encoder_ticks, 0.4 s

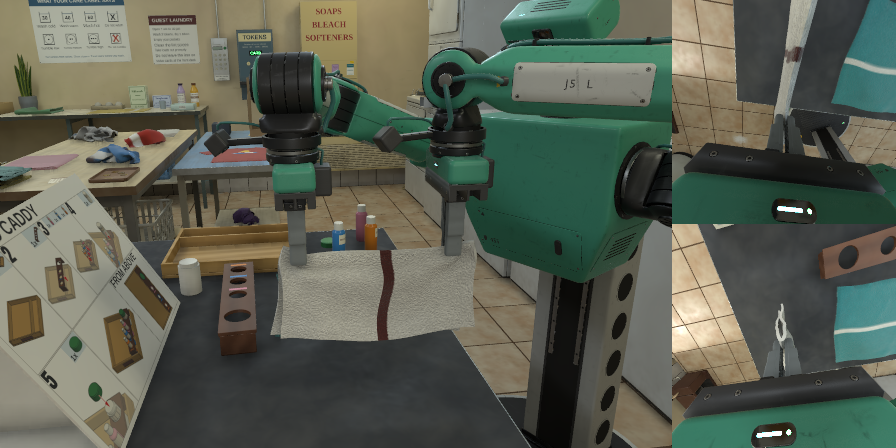R joints 110 0 -98 51 -69 97 -98, 683 30 209, -1 0 -100, -51 -86 0, 4. L joints 121 37 -101 106 116 -92 35, 512 132 210, 0 0 -100, -52 -85 0, 4. Torso joints 467. Base. Camera 1000 557 443, -56 -77 -30, -81 59 -2
3302,2051,930,2634,1266,3153,931,4,3421,2470,903,3249,3370,1007,2449,4,467,0,0,2048

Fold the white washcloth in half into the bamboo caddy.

3351,2006,950,2521,1280,3230,881,0,3469,2451,942,3181,3422,930,2422,0,467,0,0,2048
